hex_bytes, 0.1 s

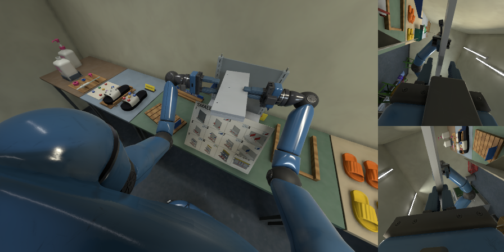R 249 342 461, -94 5 35, 1 100 -9, 12. L 125 347 507, 94 -4 -35, -1 -100 8, 42. Base. Camera 746, 0 79 62, 100 0 0

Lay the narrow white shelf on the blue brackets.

800800800800800800FFF8007FE85A7F07FD7F78E9800800800
